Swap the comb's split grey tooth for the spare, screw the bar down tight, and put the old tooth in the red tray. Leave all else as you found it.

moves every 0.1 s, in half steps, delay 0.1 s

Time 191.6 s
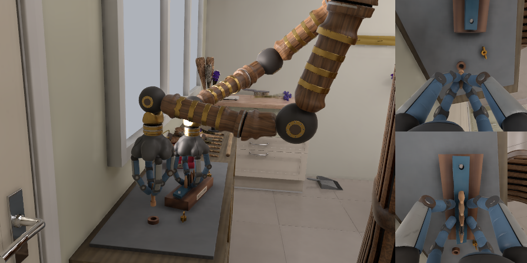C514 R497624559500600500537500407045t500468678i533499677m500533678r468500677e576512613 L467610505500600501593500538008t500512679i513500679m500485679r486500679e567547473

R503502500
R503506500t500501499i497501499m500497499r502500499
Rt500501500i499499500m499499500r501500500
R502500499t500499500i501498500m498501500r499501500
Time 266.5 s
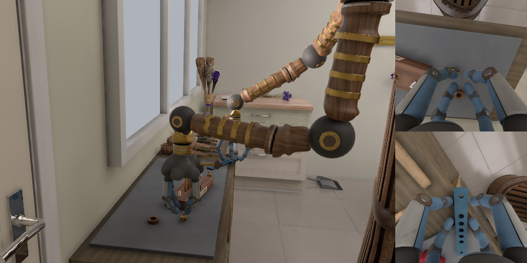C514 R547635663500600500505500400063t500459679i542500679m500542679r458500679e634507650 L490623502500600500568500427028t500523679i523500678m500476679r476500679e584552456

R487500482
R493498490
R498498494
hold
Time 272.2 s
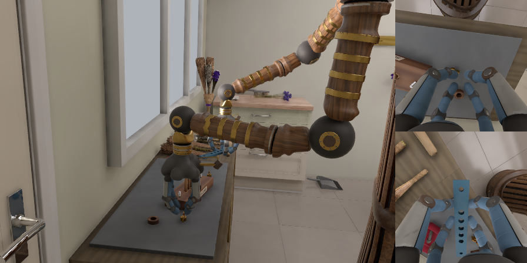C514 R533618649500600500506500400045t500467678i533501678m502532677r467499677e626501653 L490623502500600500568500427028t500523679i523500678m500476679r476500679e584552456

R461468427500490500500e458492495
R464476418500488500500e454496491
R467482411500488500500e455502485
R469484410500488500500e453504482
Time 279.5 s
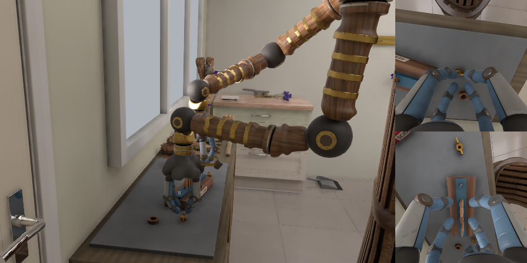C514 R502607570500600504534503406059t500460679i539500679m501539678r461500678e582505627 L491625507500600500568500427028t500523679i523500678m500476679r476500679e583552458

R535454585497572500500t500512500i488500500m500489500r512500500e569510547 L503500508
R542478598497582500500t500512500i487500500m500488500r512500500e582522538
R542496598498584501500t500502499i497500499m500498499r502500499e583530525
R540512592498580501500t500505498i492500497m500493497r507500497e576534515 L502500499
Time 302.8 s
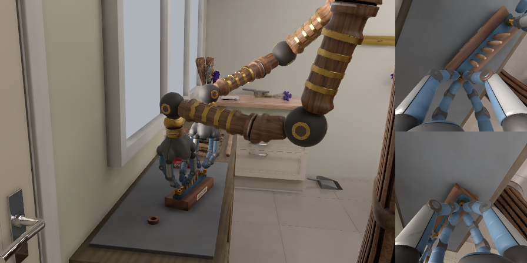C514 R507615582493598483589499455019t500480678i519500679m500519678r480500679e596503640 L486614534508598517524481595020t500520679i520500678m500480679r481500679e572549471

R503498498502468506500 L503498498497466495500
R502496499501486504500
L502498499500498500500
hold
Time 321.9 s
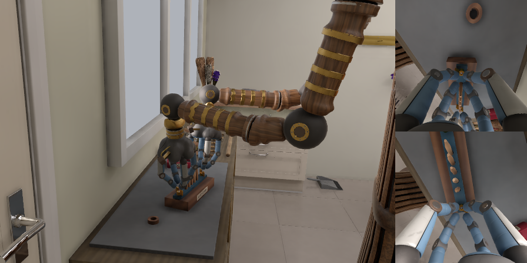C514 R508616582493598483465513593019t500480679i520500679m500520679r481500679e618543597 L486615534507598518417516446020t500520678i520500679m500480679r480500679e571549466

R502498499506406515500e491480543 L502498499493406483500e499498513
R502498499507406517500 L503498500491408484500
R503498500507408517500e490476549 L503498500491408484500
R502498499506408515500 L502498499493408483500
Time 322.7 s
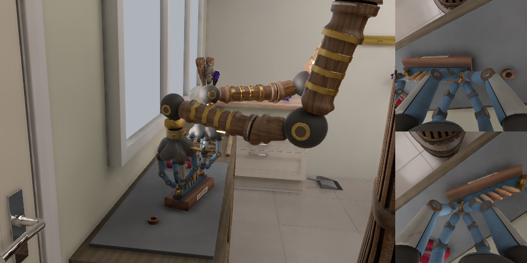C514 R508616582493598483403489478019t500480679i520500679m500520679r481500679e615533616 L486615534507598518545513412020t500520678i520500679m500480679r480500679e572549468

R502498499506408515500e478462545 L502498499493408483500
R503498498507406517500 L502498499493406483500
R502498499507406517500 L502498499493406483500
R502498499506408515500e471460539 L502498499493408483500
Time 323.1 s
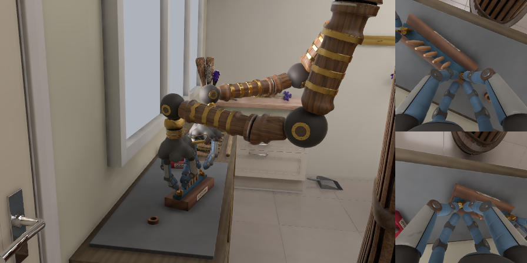C514 R508616582492598483443482420019t500480679i520500679m500520679r481500679e611525625 L486615534508598518593500463020t500520678i520500679m500480679r480500679e572549469

R502498499506408515500 L503498498493408483500
R502498499506408515500 L500498497493408483500
R502498496507408517500 L500500497492408486500
R502498499507406517500 L503500498492408486500
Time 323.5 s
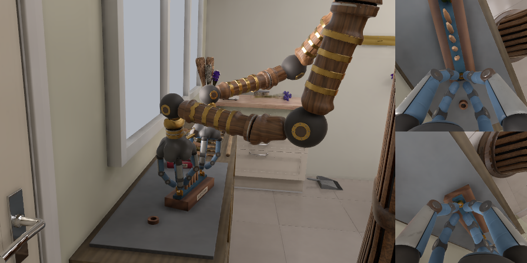C514 R508616582492598483510484402019t500480679i520500679m500520679r481500679e606517633 L486615534507598518594487531020t500520678i520500679m500480679r480500679e572549470

R502498499506406515500e467454526 L503498498493406483500
R502496499506408515500 L500498497493406483500
R502498499507408517500 L502498499493408483500
R503498498507408517500 L500498497493408483500
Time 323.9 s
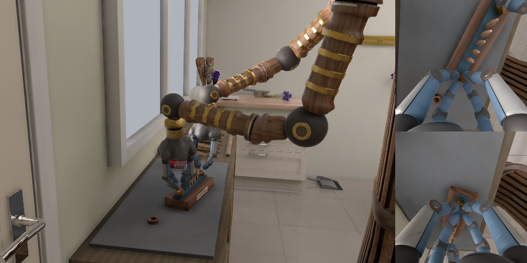C514 R508616582492598483567492426019t500480679i520500679m500520679r481500679e601510637 L486615534508598517556481581020t500520678i520500679m500480679r480500679e573549470

R502498496506426513500 L502498499494426487500
R500496497503452508500 L503500498497452492500
R502498499501476504500 L502500496498476497500
R502498499501492502500 L500498497500492500500
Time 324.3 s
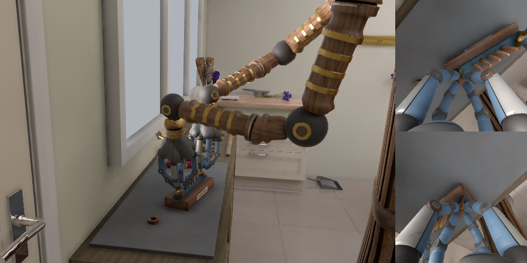C514 R508616582492598483594501467019t500480679i520500679m500520679r481500679e597503640 L486615534508598517510482598020t500520678i520500679m500480679r480500679e573549470

hold
hold
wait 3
R502498496
hold
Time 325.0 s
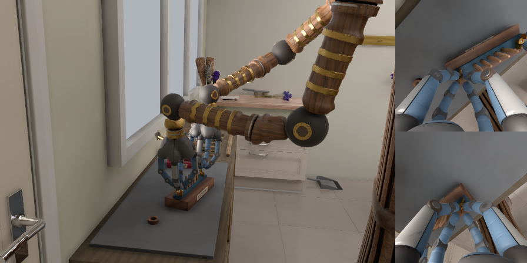C514 R508616582493598483594501467019t500480679i520500679m500520679r481500679e597503640 L486615534507598518509481598020t500520678i520500679m500480679r480500679e573549470

hold
R502512496499514498500 L502512499500506500500
R504526495498526497500 L503524500500512500500
R503528498498522497500e499518484 L502526499501514502500
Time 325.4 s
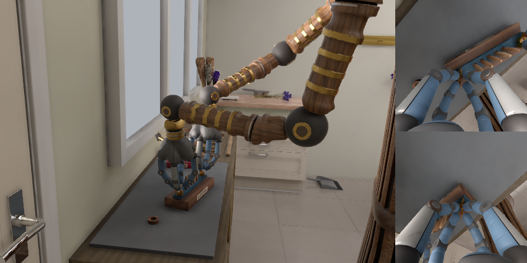C514 R508619582492598483591500458019t500480679i520500679m500520679r481500679e598506638 L486618534508598517514482597020t500520678i520500679m500480679r480500679e573549471

R502522499498522497500 L502522499502520503500
R502512499497548492500 L502514496504548509500
R503502498495578486500 L500504497506578515500
R503498498493592483500 L503498498507592517500
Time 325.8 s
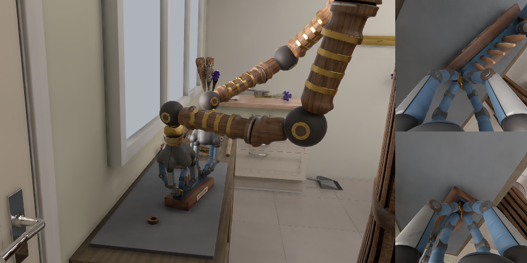C514 R508622582492598482570493428020t500480679i520500679m501520679r481500679e600511635 L486621534508598517548481585020t500520678i520500679m500480679r480501679e572549470

R502498499493594483500m499500500e520536476 L503498498509594516500
R502500499494592485500t500501500 L500498497509594516500
R502500499494592485500 L502498499509596516500
R500498497493594483500 L502498499509596516500
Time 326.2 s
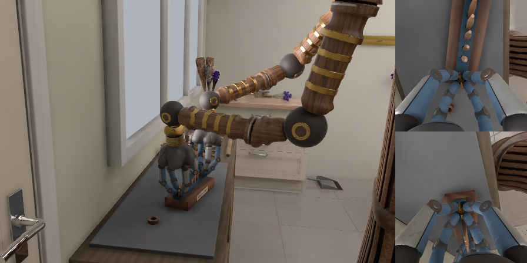C514 R508622582492598482505483402020t500480679i520500679m500520679r481500679e606520630 L487621534508598517594487531020t500520678i521499679m500480679r480501679e572549469

R502498496493594483500e514534468 L502498499508594519500i499502500r501499499
R502500496493594483500t500501500 L500498497508594519500
R503500498494594485500 L502498499509594516500i498502499
R503500498494592485500 L502498499509594516500i498502499
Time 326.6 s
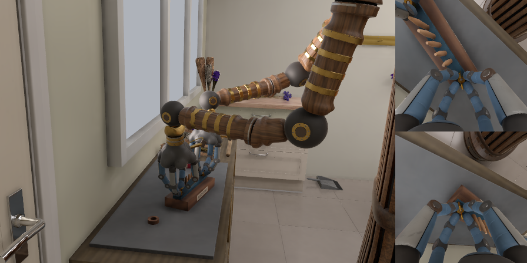C514 R508622582492598482437481425020t500480679i520500679m500520679r481500679e611528622 L486621534508598518592500460020t500520678i520500679m500480679r480500679e572549469

R502498496493592483500e509528460 L502500499507594517500
R500498497493592483500t500501499 L502498499507592517500
R500500497498562490500 L500498497505564511500i499501500
R502500496499524496500t500502499
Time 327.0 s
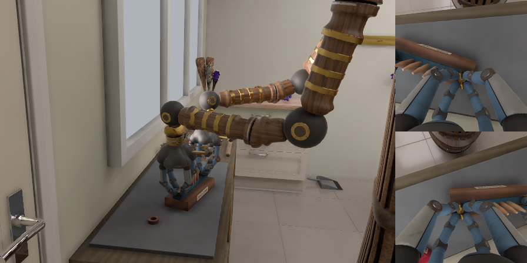C514 R508622582493598482404488476020t500480679i520500679m500520679r481500679e615534614 L486621534508598518550511414020t500520678i520501679m500480679r480500679e571549468

Li499500500r501499500
L502500499500500500500
Lr501499500
R500498497500502500500 L502498499500502500500
R500498497497532495500t500502499 L502498499502532506500
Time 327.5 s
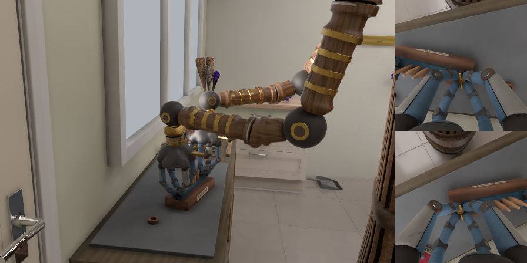C514 R508622582493598482403489478020t500480679i520500679m500520679r481500679e614534614 L486621534508598518549511413020t500520678i519500679m500480679r480500679e571549468

R500498497495570489500e504518471 L502498499506570513500
R503498498494588485500 L500498497509590516500
R502498496493594483500 L502498499507594517500
R502498496493596483500 L502498499508594519500r502498499
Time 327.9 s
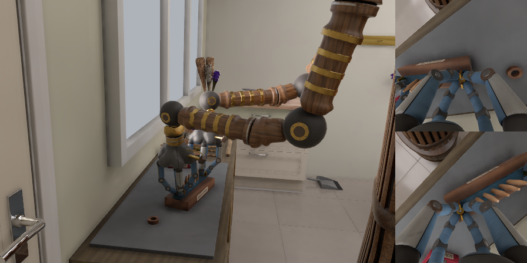C514 R508622582492598482404498528020t500480679i520500679m500520679r480500679e617539605 L486621534508598517497518402020t500520678i519500679m500480679r480500679e571549468

R502498499493594483500e501514463 L502500499510596518500
R502498499494594485500 L502500499509596516500i500500499
R502498499496594483500t500501499 L502498499507594517500i500500499
R503500498493594483500e495510472 L502498499507594517500i501500500
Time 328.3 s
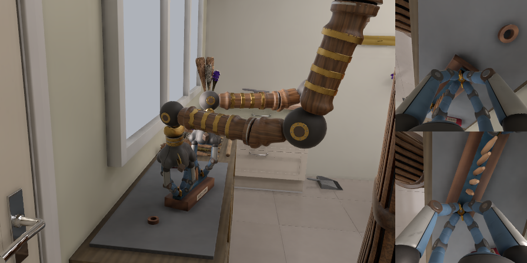C514 R508622582492598482440510579019t500481679i520500679m500520679r480500679e618542598 L486621534508598518438519424020t500520678i519500679m500480679r480500679e570549467

R502500499493594483500 L503498498507594517500
R502498499494594485500 L503498498509594516500
R503498498494594485500 L502498499510594518500
R502498499494594485500m498498499e495502486 L502498499510594518500
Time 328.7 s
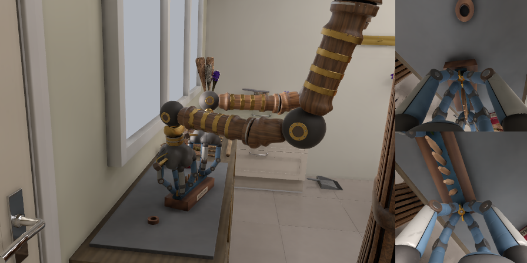C514 R508622582493598482508519598020t500481678i520500679m501521679r480500679e618544591 L486621534508598517402511485020t500520678i520499679m500480679r480500679e570549466

R502500499496568488500t500501500 L503498498506570513500
R501500502498530494500m495497499 L502498499502532506500i499503500
Rm494497499 Lr503495499
R501500502500502500500m493497499 Li498505500r503494499
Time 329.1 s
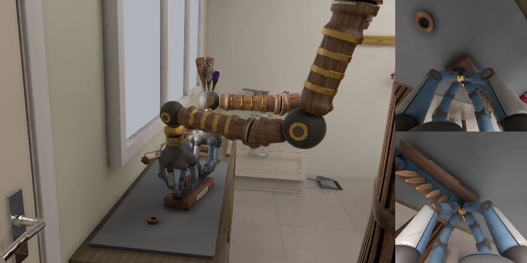C514 R508622582493598482554519582021t500480679i520500679m505521679r480500679e618545589 L486621534508598517406501534020t500520678i521497679m500480679r479503679e570549466

Rm492497498 Lr503493498
Rm491496498 Li498506499
R501500502499524496500m490496498 Li498506499r504492498
R501500502496560491500m490496498 Li498507499
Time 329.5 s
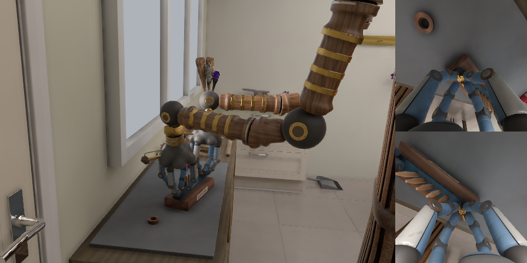C514 R508622582492598482554519582021t500480679i520500679m504521679r480500679e618545588 L486621534508598517406501534020t500520678i521497679m500480679r479502679e570549466

R503500500494584485500m489496498 Li498507499r504492498
R503500500493592483500m488495498 Li498507499r505492498
R501500502496570488500m487495498
R501500502498534494500t500502499m486495498 Li498506499r505491497
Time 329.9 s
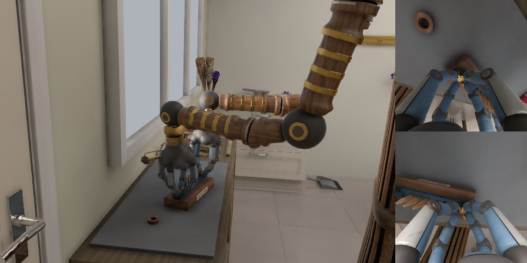C514 R508622581492598482593514535022t500480679i520500679m508521679r480500679e618546584 L486621534508598517406501533020t500520678i520500679m500480679r479502679e570549466

Rm485494497
R503498500501496502500m483494497 L503498500500500500500
Rt500502499i498501500m481493497 Lr506491497
Rm480493496 Lr506491497
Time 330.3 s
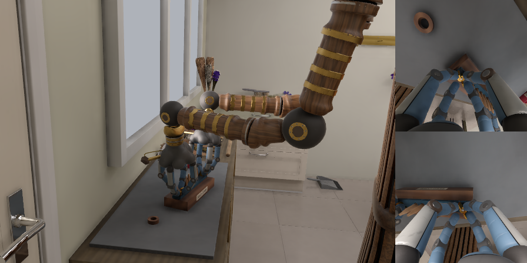C514 R508622581491598483594514532022t500480679i521500679m508522680r480500679e618546583 L486621534508598518406502533020t500520678i520500679m500480679r480501679e570549466

Rm480493496
Rm479492495 Lr505490497
R501498502500494500500t500497499i504501499m478497495r495500500 L503498498499492498500t500506500i504505498m500494500r499490497
R501498502501472504500t500495499i506501499m477499495r494500500 L503498498498472494500i505505498r498490497
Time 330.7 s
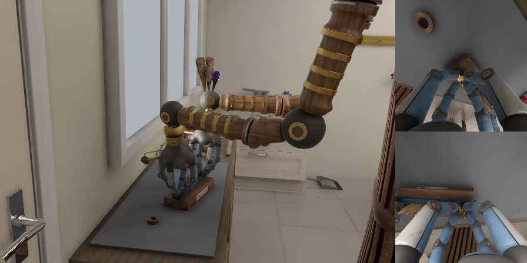C514 R508622581491598483593514533022t500480679i520500679m507522679r480500679e618546583 L486621534508598517405502532020t500520678i520501679m500480679r480501679e570549466

R500498500503456508500t500494499i507500499m476500495 L503498498497456492500i506504499r497490498
R502498499504452509500t500495500i504499500m477500496 L503498498497452492500i505502500r497493499
R503498498504450509500t500498500m488500497 L502498499497450492500i503499501r497501501
R502498496503448508500t500500501i500500501m494501499 L502498499496450491500i500496501r497507502
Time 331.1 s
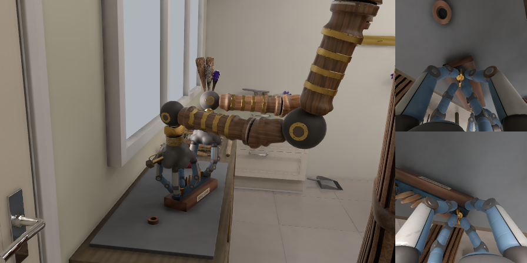C514 R508621582491598483573518566030t500473678i526500678m483523675r474499679e618546585 L486621534507598518400508495032t500526678i527504678m500474679r476492677e570549466

R503500498502458506500t500501501m500501501e494494519 L502498499495460493500r498508502
R503500500502480503500m504501502 L500498500498480497500
Ri499500500m513502504 Li500499500m500501500
R503500500500500500500m515502503r500504500 Lt500496498i495499497m500507497r506501497
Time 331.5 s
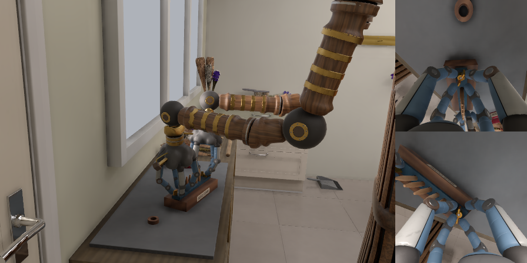C514 R508621581492598482558519579031t500474679i526500679m486525677r474498679e618546586 L486621534508598517403512477033t500526678i526501678m501474679r474499679e570549466

Rm514501502 Lt500494497i491499495m499511495r509501495
Lt500497499i495499498m499507497r505501498
R503500500500504500500t500501500i499500500r500503500 Lt500497499i497500499m499507497r503500499
R502500503499514498500t500504498i495500498m501495498r505502498 L503492500t500497499i498500500m498507497r502500500
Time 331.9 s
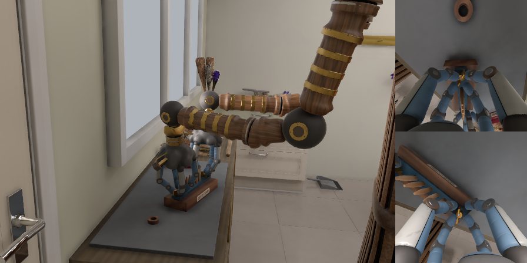C514 R508621581492598482559519578032t500474679i526500679m499526679r474498679e618546586 L486621534508598517403512477026t500523677i520500675m502478677r480500675e570549466

R502500503499522496500t500507497i490500496m501491496r510502496 L503482500t500496498i496500498r504500498
R502500503498526494500t500510495i486500493m500486493r515502493 L502466499i497500499r503500499
R502500503499520496500i487500493m500488493r515502492 L500466500498482497500t500494497i494500497m498508496r506500497
Rt500507496m500491495 L502482499496446491500i496500498m499506497r504500498
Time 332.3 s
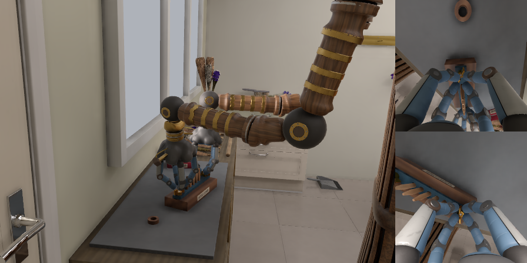C514 R508622582493598482572517567018t500480676i513500673m502518675r481499676e617546586 L486616534507598517405512472015t500519675i516500674m500484674r484500674e570549466

R503498500500502500500t500503499i501500501m498496499r505501498 L503494500494418485500t500496499i495500498m500506497r505500498
R502498499t500504498i501500501m497495498r506501497 L502498499494422485500t500503505i506500506m500493506r494500506
Rt500505498i499500500m497493497r507501496 L502498499497460492500t500504505
Rt500506497i497500498m497492496r509501495 L502500499499490498500t500504502i506500503m500494503r494500503
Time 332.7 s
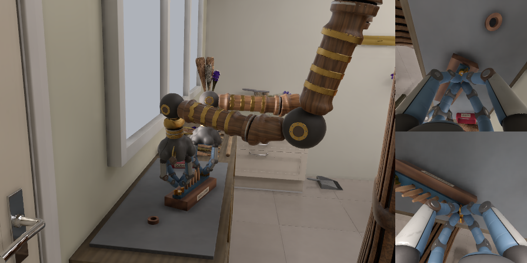C514 R508622582493598482573517567016t500481676i512500673m503517675r483499676e617546586 L486615534508598518430518431017t500519678i518500677m500483677r483500677e570549467

Lt500495497i493500497m500507497r507500497
Lt500499500i501500501m500499501r499500501
L502498499499492498500
L502498499497460492500
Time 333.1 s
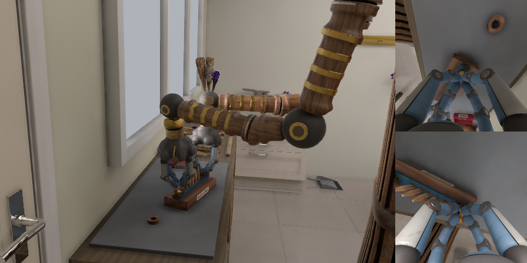C514 R508622582493598482573517567015t500481676i511500672m504517675r483498675e617546586 L486615534508598517431518430014t500518677i517500677m500484677r484500677e570549467

L502498499495428489500t500501501i502500501
R502498499501498502500 L504498499492414486500
L503498498492412486500
L502498499494410485500
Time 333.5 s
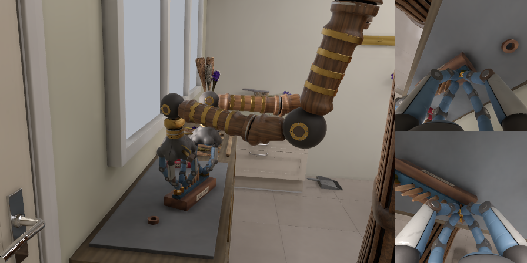C514 R508622582493598483572517568015t500482676i512500672m504517675r483498675e618546586 L486615534507598517487518403019t500520679i520500679m500481679r481500679e571549467

L502500499493408483500
L502500499493408483500
L502498499493408483500
L502498499493408483500
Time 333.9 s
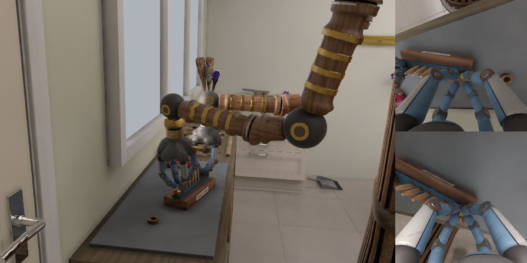C514 R508622582493598483572517568015t500482676i512500672m504517675r483498675e618546586 L486615534508598518555511417020t500520679i520500679m500480679r481500679e571549468

L502498499491408484500
L502498499491408484500
L502498499494406485500
L502500499494410485500
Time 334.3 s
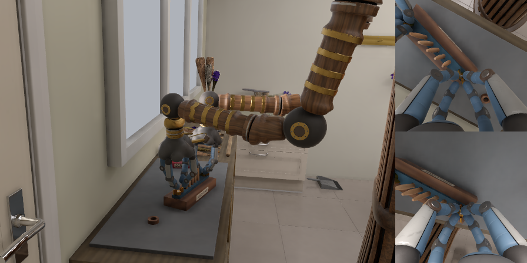C514 R508622582493598483572517568015t500482676i512500672m504517675r483498675e618546586 L486615534507598517596498473020t500520679i520500679m500480679r481500679e571549468

L503500498495434489500
L502498499497462492500
Rt500503498i499500500m496495497r505502497 L502498499499484496500
Rt500502499i501500501m496496498r504502498 L502498499500496500500
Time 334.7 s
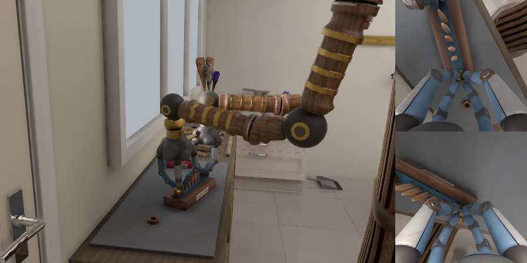C514 R508622582493598483572517567015t500482676i512500672m504517675r483498675e618546586 L486615534508598518599491507020t500520679i520500679m500480679r481500679e571549469

Rt500501499i502500501m496497499r503502498
Rt500502499i500499500m496495498r505502497
Rt500504498i498499499m496494497r506502496
Rt500505498i496500498m496492496r508502496
Rt500502499i501500500m496497498r503502498
R503498500i501500500m496496498r504502498
Rt500503498i499500499m496495497r505502497
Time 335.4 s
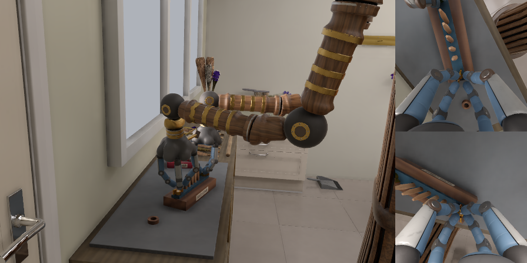C514 R508622582493598483572517568015t500482676i513500673m504517675r483498675e618546586 L486615534507598517599491507020t500520679i520500679m500480679r481500679e572549468

Rt500504497i497500498m496493496r507502496
Rt500503498i498500499m496495497r505502497
Rt500504498i497500499m496493497r507502496
Ri496500499m496492496r508502496 L500504503500506500500
L496516505501520502500
L493524505502530503500
